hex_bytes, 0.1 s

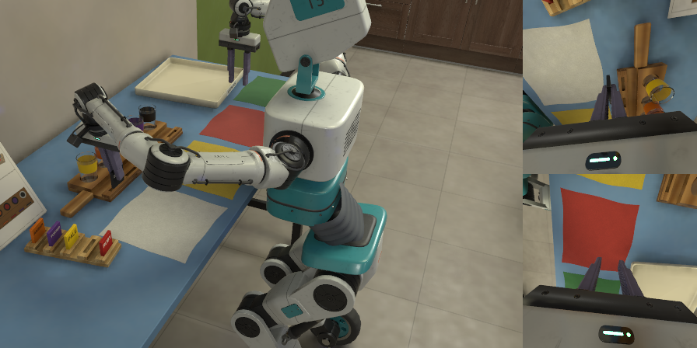R -42 813 1813, -1 100 1, -94 -1 35, 40. L -349 862 1285, 10 97 23, -93 1 36, 7. Base. Camera 961, 2 55 83, 100 -4 0

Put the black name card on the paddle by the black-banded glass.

800800800800800800B0173A81B836800800800FFF800800800
